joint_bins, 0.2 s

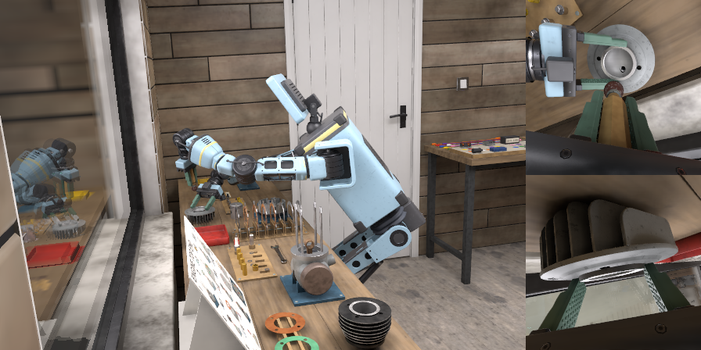R joints 104 8 -69 66 86 -41 -28, 672 117 61, 29 80 -53, -94 35 0, 68. L joints 121 8 -40 43 62 -112 4, 688 143 185, -1 -26 -97, 41 88 -24, 25. Torso joints 262. Base. Camera 51 2115 672, 16 -96 -23, -99 -15 -6

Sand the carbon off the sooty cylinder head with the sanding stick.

127 130 128 131 126 131 131 200 115 147 128 174 147 145 126 1 128 128 128 128
